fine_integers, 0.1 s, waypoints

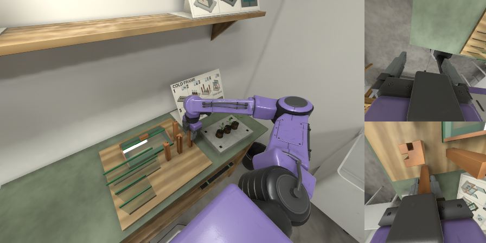R 436 -348 128, 0 0 -100, 100 -3 0, 27. L 400 441 380, 0 0 -100, 0 -100 0, 94. Base. Head -37 46. Camera 115 -48 685, 56 -42 -72, -60 -80 0
43646,-34840,12834,-22547,-21827,-24,2743,40017,44074,38001,31414,3,2,9400,0,0,0,-6440,8001

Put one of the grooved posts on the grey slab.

43646,-34840,13234,-22654,-21731,114,0,39961,44045,37923,31415,5,5,9400,-2,0,-10,-6432,8000
